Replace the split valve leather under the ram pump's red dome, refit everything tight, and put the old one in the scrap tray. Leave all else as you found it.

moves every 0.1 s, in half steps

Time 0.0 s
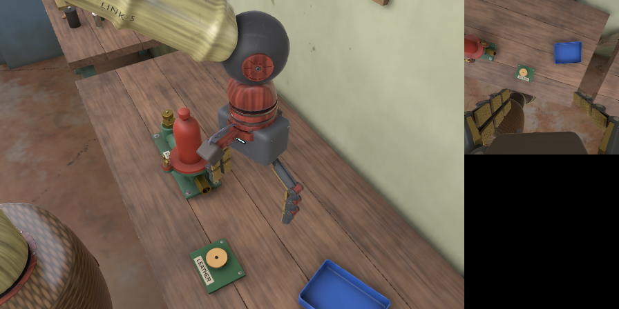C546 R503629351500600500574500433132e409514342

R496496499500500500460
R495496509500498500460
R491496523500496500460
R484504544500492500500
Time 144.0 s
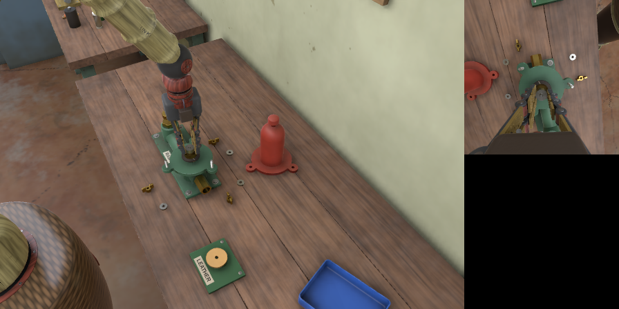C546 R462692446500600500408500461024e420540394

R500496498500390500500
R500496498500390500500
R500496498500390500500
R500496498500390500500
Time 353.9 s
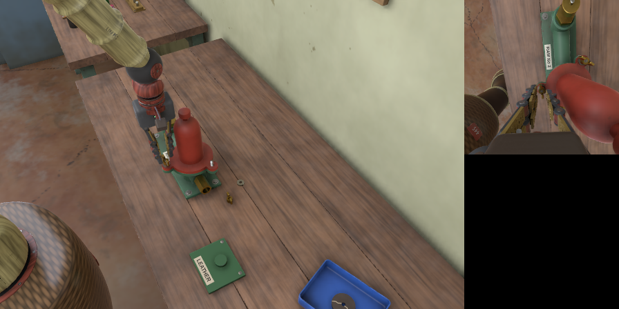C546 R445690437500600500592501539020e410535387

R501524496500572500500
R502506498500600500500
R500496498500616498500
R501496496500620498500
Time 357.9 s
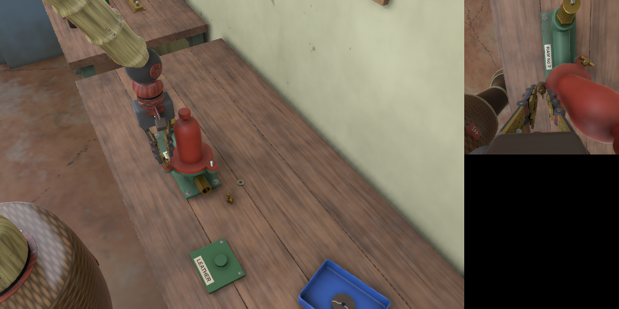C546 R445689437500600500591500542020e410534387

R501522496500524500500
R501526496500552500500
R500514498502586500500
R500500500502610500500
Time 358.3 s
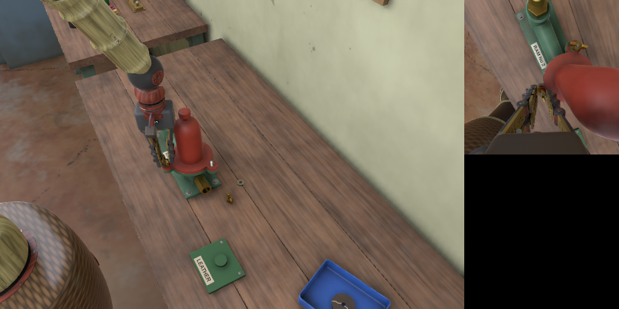C546 R445694437500600500600500498020e411537389

R501496496502620500500
R501496496500620500500
R503496496500620500500
R502496498500620500500
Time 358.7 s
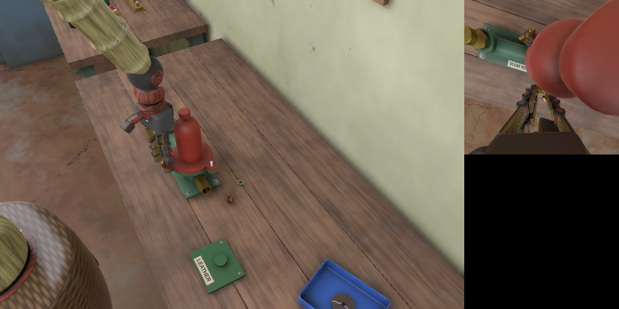C546 R445694437500600500566500424020e411537389

R501496496502620500500
R501496496502620500500
R501498496500620500500
R501498496500620500500
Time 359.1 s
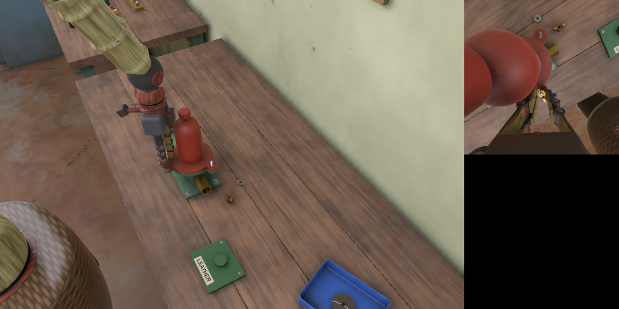C546 R446694437500600500488500401020e412537389

R498498498500620500500
R499496496500620500500
R499496496500618500500
R499496496502618500500
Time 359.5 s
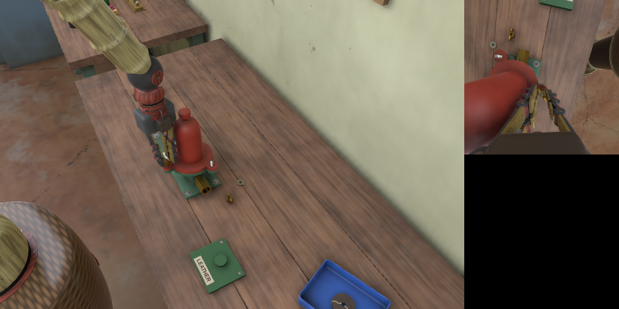C546 R446694437501600500418500442020e411537389

R499496496502620500500
R499488496500586502500
R498472498500526502500
R500468500500462500500
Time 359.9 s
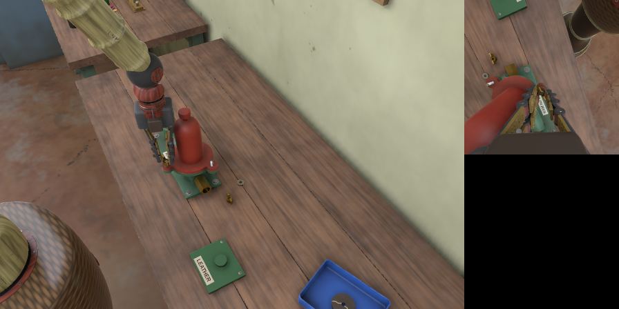C546 R446691437500600500402500481020e411536388

R500478498500416498500
R499494496500390500500
R500498498500380500500
R501498496500380500500
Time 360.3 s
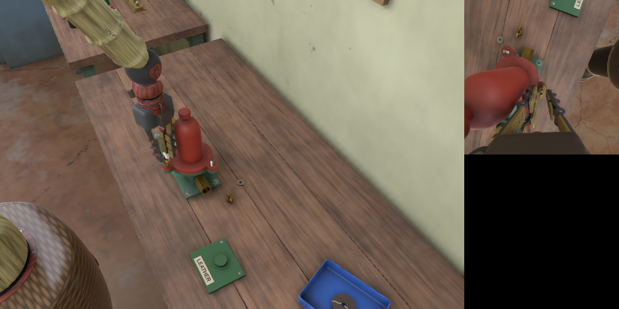C546 R445690437500600500441500419020e410534387

R501498496500380500500
R499496496500380500500
R501496496500380500500
R501496496500380500500
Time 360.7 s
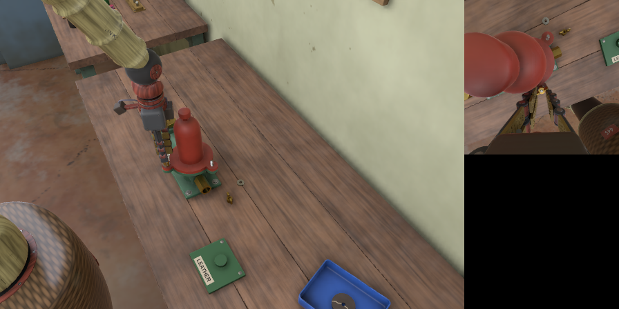C546 R445690437500600500521500402020e410534387

R500498498500380500500
R500498498500380500500
R500498498500382500500
R501496496500382498500
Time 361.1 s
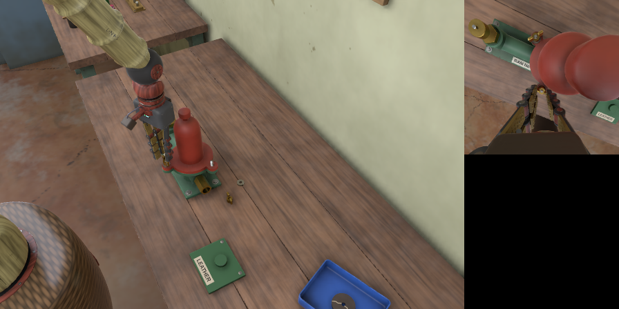C546 R445690437499600500586501450020e410535387

R501496496500380498500
R501496496500380500500
R500498498500380500500
R500506498500406500500
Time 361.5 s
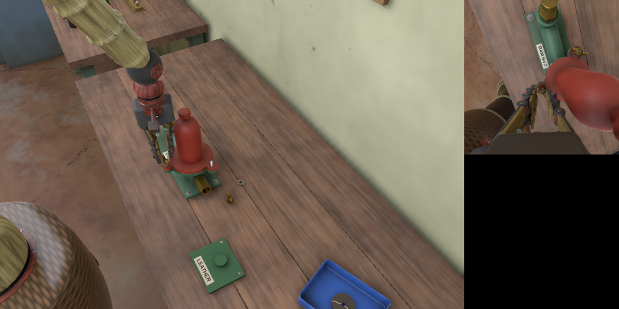C546 R446690437500600500595500530020e410535387

R498524498500450500500
R498532498
R500526498
R502510498
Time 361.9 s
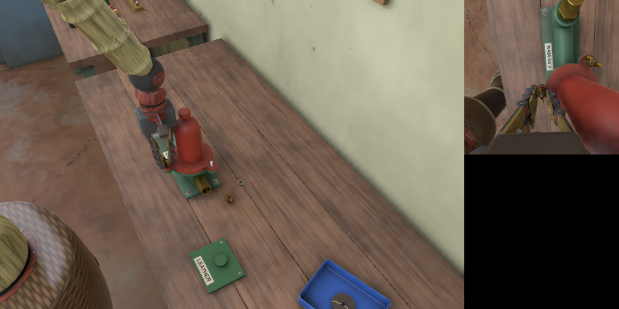C546 R446696437500600499591501542020e412538390

hold
R499498494
R499498496
R500498498500500500488
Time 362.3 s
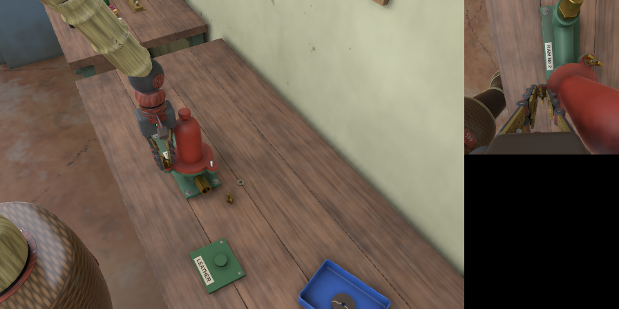C546 R445696437500600500591500541020e412538390

R500498498
hold
hold
hold
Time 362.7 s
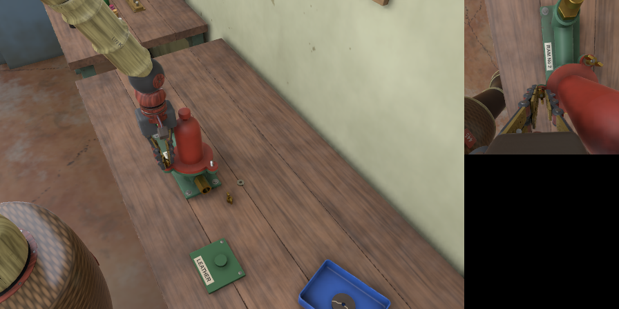C546 R446696437500600500591500542015e412538390

hold
hold
hold
hold
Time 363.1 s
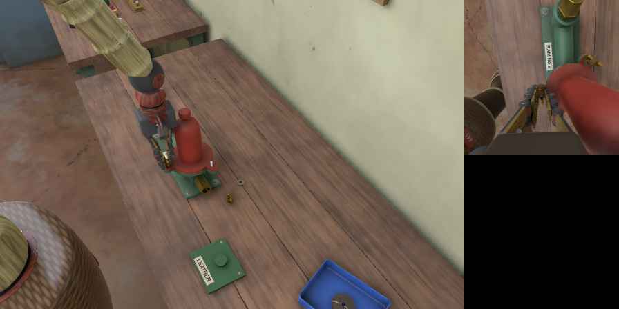C546 R446696437500600500591500542014e412538390

hold
hold
hold
R499496496500530500500
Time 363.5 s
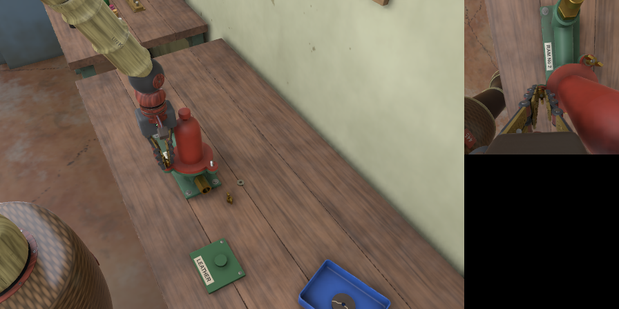C546 R446696437500600500591500541014e412538390

R499496496500560500500
R498496498500576500500
R498496498500576500500
R498496498500572500500
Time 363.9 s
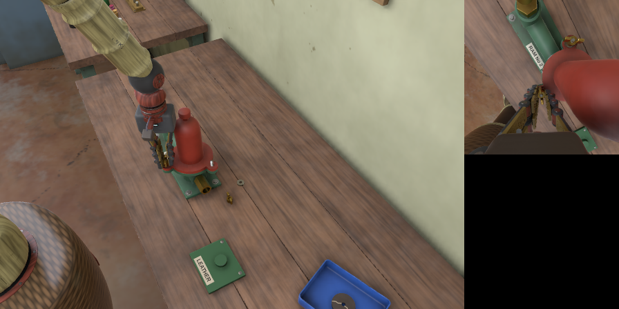C546 R446696437500600500600500491014e412538390

R498496498500568500500
R498496498500564500500
R498496498500564500500
R498496498500564500500
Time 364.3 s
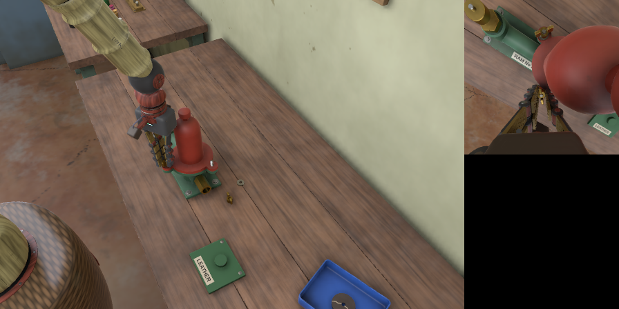C546 R446696437500600500586500449014e412538390

R498496498502564500500
R500496498502564500500
R500496498500564500500
R500496498500564500500
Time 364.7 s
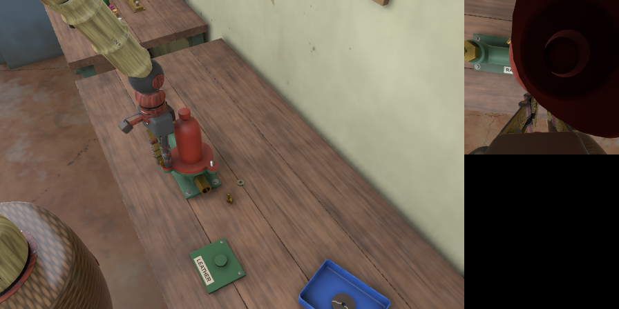C546 R445696437500600500556500417014e412538390

R500496498500562500500
R500496498502550500500
R500496498502534500500
R500496498500494500500
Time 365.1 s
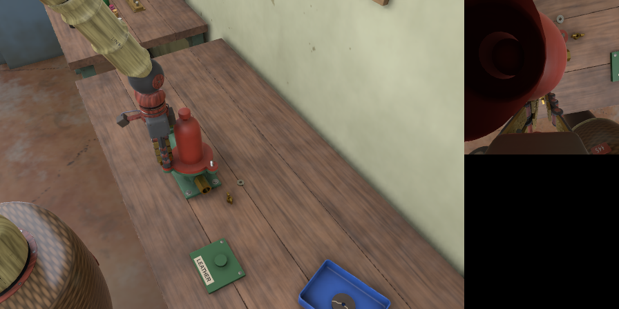C546 R445696437500600500531500405014e412538390

hold
R500496498500488500500
hold
hold
R501496496500498500510
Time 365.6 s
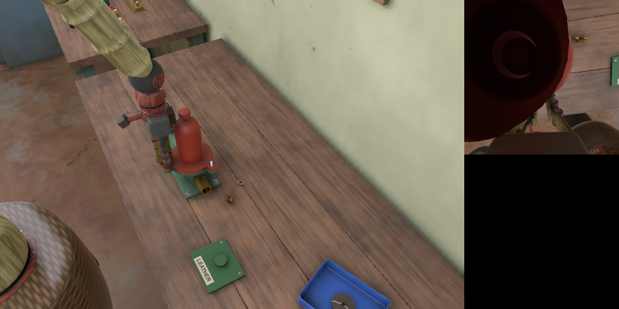C546 R445696437500600499538500407014e412538390

R501496496500498500507
hold
hold
hold
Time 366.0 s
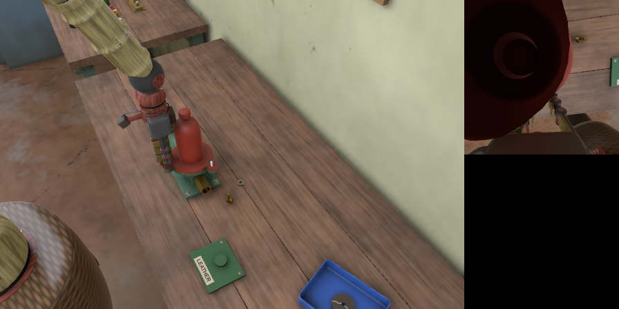C546 R446696437500600499538500408023e412538390

R498498498
hold
hold
hold
R501482496
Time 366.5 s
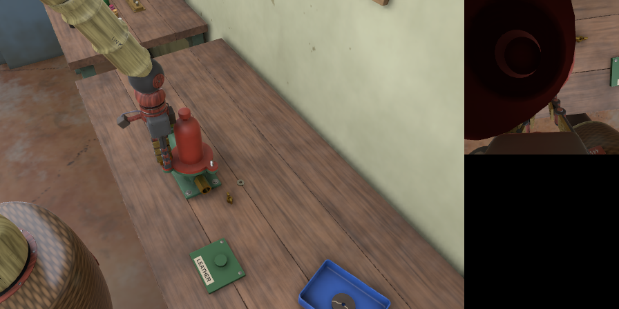C546 R445696437500600499538499408021e412538390

R499466494
R497448481
R497442461502498500500
R509450435500496500500
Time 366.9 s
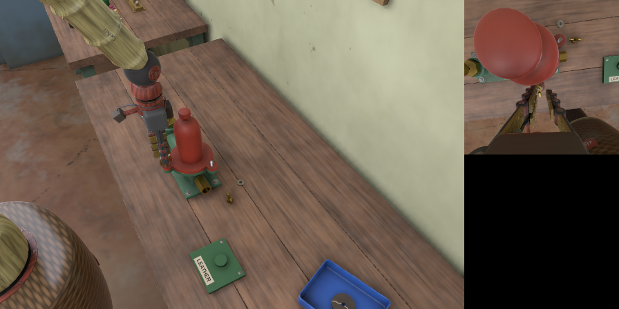C546 R445688434500600500539500408021e409533384

R528466415500492500508
R559480426500490500500
R588488450500488500500
R606492479498488500500
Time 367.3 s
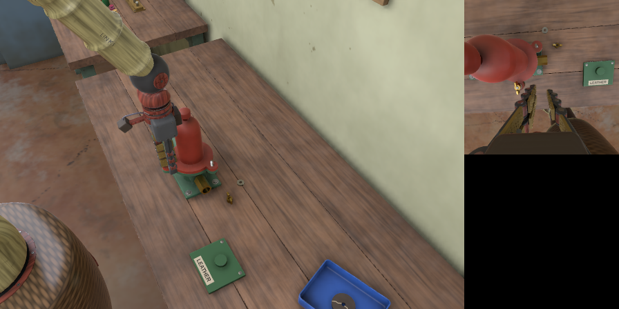C546 R455683420500600501545501411028e411529375

R611496502498486500500
R607498526498486500500
R597500542498486498500
R584504563498486498500
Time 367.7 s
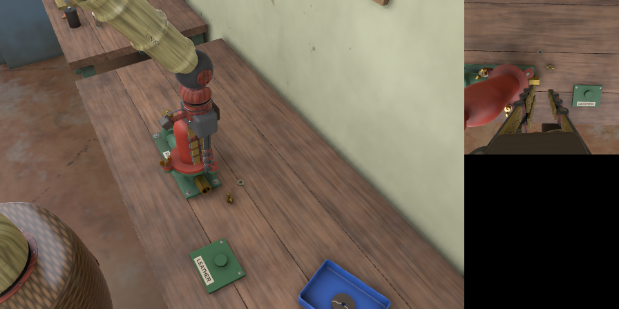C546 R477683424499600500553501415029e423535379

R575510571500486498500
R572526563500488498500
R569544542502488498500
R550572519502488498500
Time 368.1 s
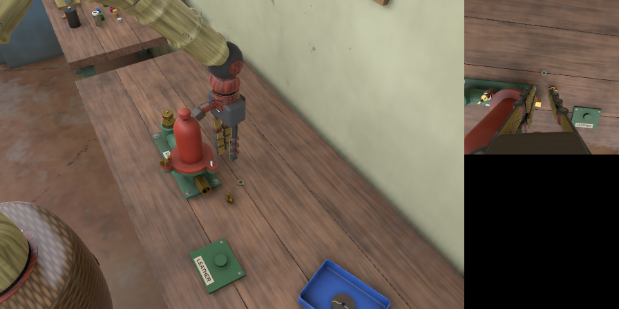C546 R492688436499600499560500420029e434545388

R530592504502490498500
R513596496
R508584497503496496500
R504562499
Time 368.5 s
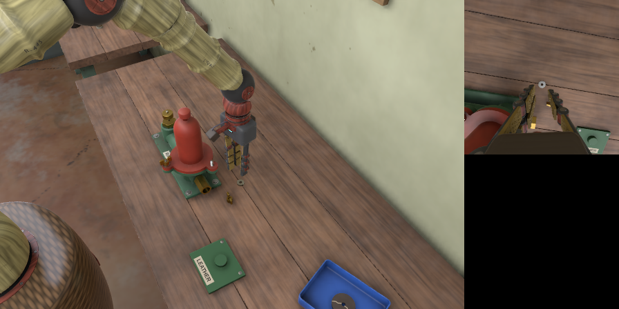C546 R497707437499600500564500423029e442558393

R500542498
R500518498
R498504498
hold
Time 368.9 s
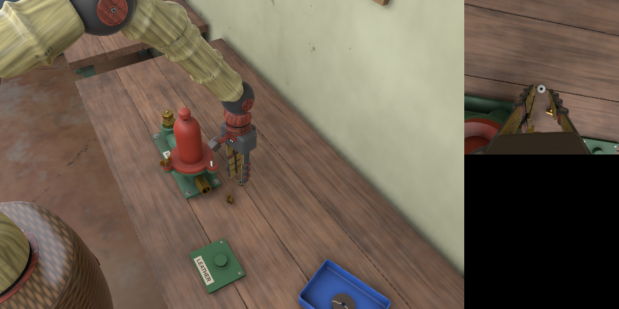C546 R497713437500600500565500424029e444562394

R500496500500500500500
hold
hold
R498506498
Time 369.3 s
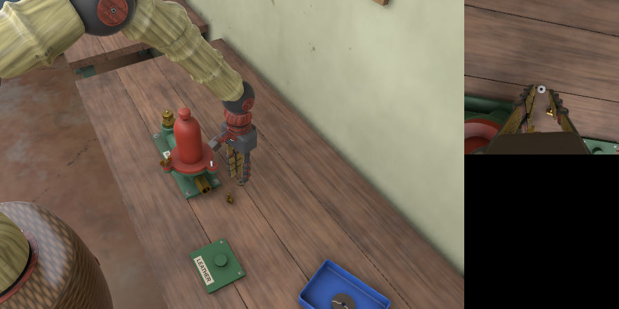C546 R497713437500600500565500424029e444562394

R498516498
R498528498
R500530500
R498526498
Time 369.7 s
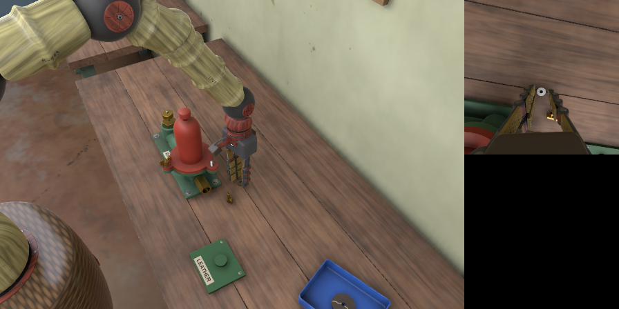C546 R497718437500600500565500424029e446566396

R498514498
R498506498
R498500498
R498500498500500500490
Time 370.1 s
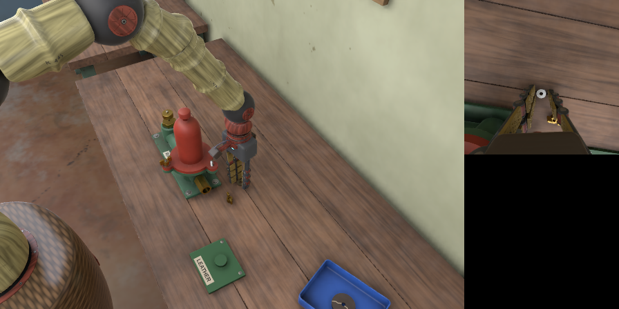C546 R497720437500600500565500424029e447567396

R498500498500500500490
R498500498500500500490
hold
hold
R498500498500500500490
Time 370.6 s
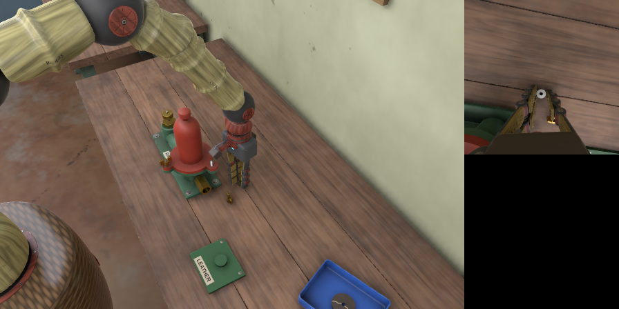C546 R497720437500600500565500424020e447567396

hold
hold
R498500500500500500494
hold
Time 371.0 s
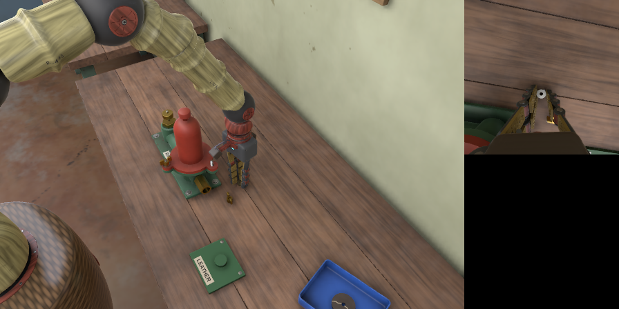C546 R497720437500600500565500424020e447568396

hold
hold
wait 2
R498488498
R496472497
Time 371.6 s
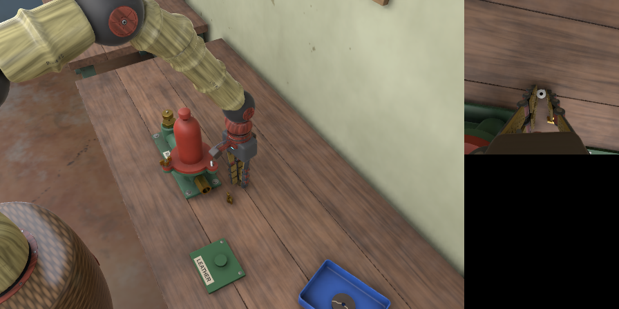C546 R497720437500600500565500424019e447567396

R496448497
R494428497500498500500
R492410499500492500500
R488402498500484500500
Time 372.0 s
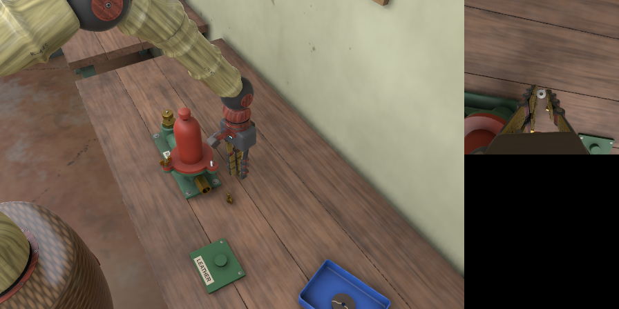C546 R497707437500600500566500425019e442558393

R484398498500478500500
R478402497500476500500
R456424494500474502500
R432454492498474502500
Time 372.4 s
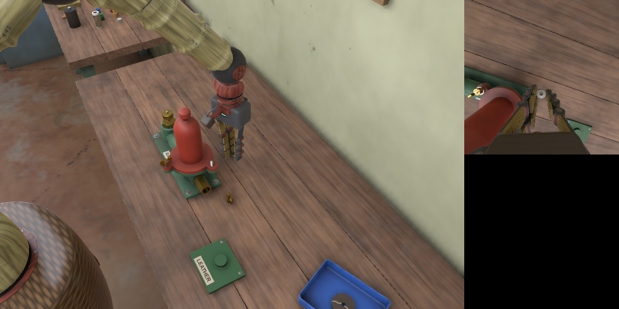C546 R492689436501600501578500437019e433545387

R423486491498478502500
R430504494500484500500
R452518495500492502500
R476520497500496502500
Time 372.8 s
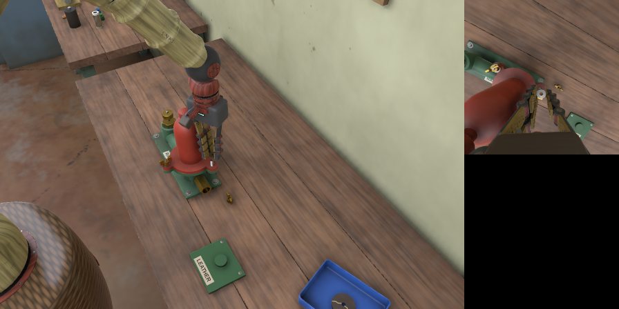C546 R478689436501600500585499447019e426541387

R492514497
hold
hold
hold
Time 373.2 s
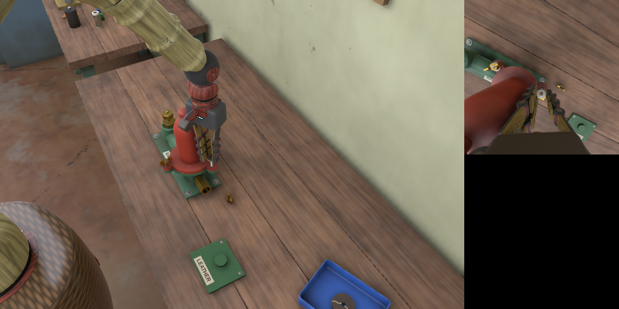C546 R477691436500600500585500447019e427542388

hold
R500498498
R502500498
R502502498
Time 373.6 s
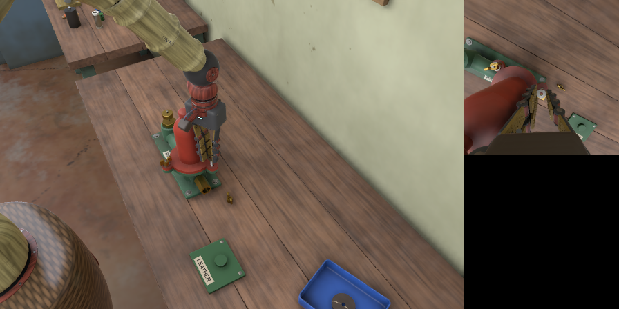C546 R477691435500600500585500447019e427542388

R503506496
R501508496
R498508498
R498508498
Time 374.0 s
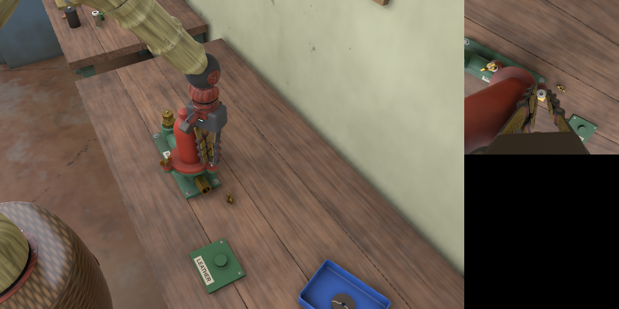C546 R478693435500600500585500447019e428543388

R500508498
R500508498
R500508498
R498508498
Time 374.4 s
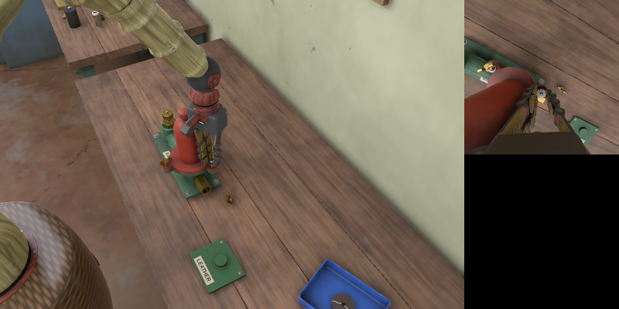C546 R478695436500600500585500447019e429545389

R498508498
R498506498
hold
hold
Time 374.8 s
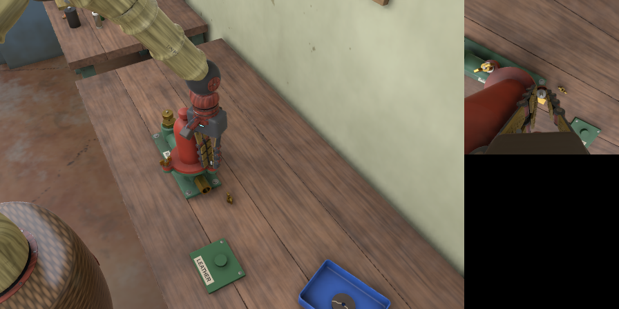C546 R478697435500600500585500447019e429546390

hold
R500496498500500500510
hold
hold
hold
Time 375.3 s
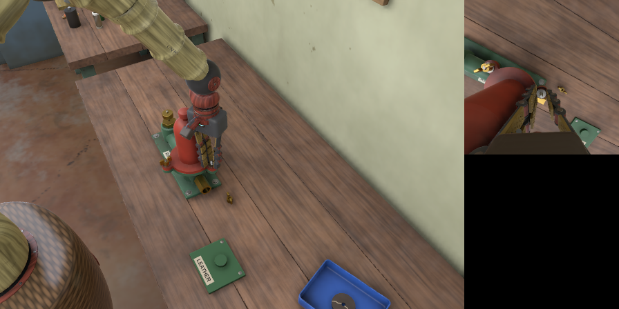C546 R478697435500600500585500447024e429546390

hold
hold
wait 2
R498484498
R501470496
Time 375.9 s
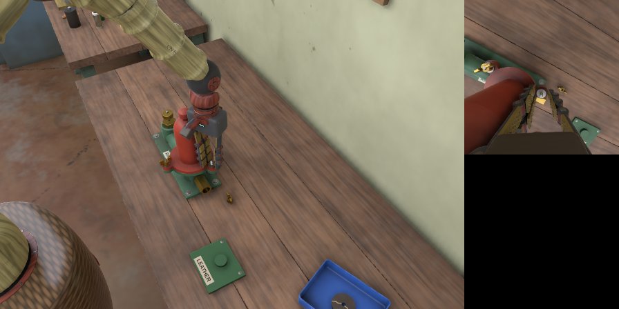C546 R478696435500600500585500447029e429545390

R505452491502492498500
R511446479500480500494
R525454463500456500500
R538478449500434500500
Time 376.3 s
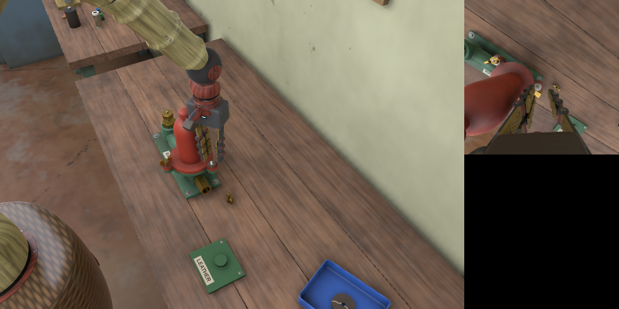C546 R480687432500600500592500460029e427540385

R540504443500422500500
R537522451498420500500
R527548464498422500500
R518568474500430498500
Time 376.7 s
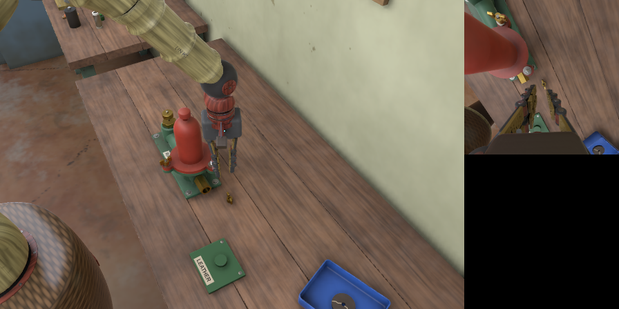C546 R488691423499600500599501514023e433542381

R506578485500456498500
R501570492500482498500
R498552498
R498534498
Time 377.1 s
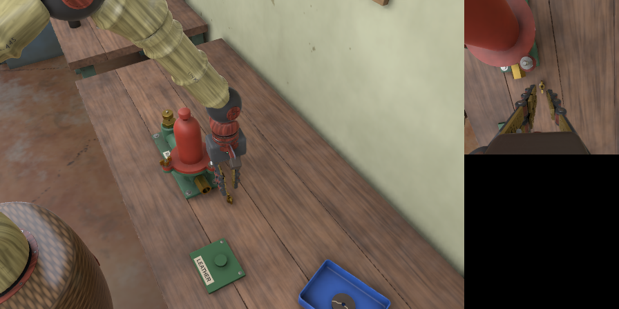C546 R489706421499600500594501533023e439551385

R498514500
hold
hold
hold
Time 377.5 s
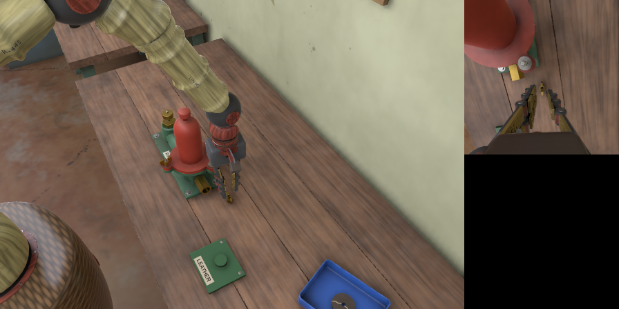C546 R489708421500600500594500533023e440553385

hold
hold
hold
R498496500
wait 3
R498512498500498500500
R498526498
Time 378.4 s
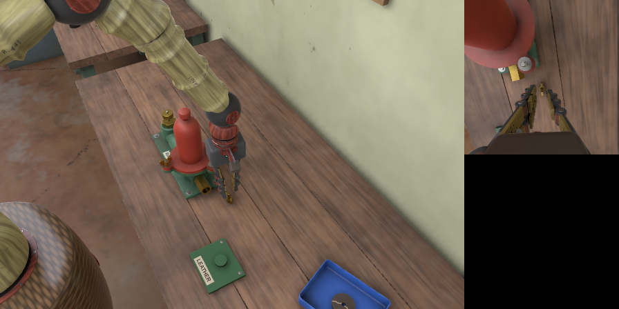C546 R489709421500600500594500534023e440553386

R498542498
R500544500
R498538500
R498524498
